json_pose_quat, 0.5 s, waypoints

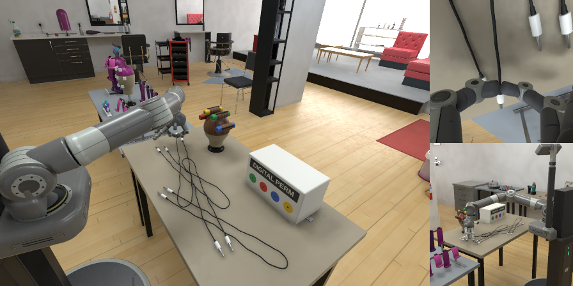R 567 539 47, 0 20 -98, -95 30 6, 0, tips 0 -14 158, 30 118 163, 0 8 160, -30 118 163. Camera 345 -621 724, 32 79 -52, 93 -36 3
{"arm": {"position": [0.567, 0.539, 0.047], "rotation": [0.061, -0.588, 0.803, 0.080], "gripper": 0.000, "thumb": [0.000, -0.014, 0.158], "index": [0.030, 0.118, 0.163], "middle": [0.000, 0.008, 0.160], "ring": [-0.030, 0.118, 0.163]}}

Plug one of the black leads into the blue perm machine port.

{"arm": {"position": [0.567, 0.535, 0.053], "rotation": [0.059, -0.587, 0.803, 0.080], "thumb": [0.000, -0.012, 0.158], "index": [0.030, 0.113, 0.166], "middle": [0.000, 0.003, 0.158], "ring": [-0.030, 0.113, 0.166]}}
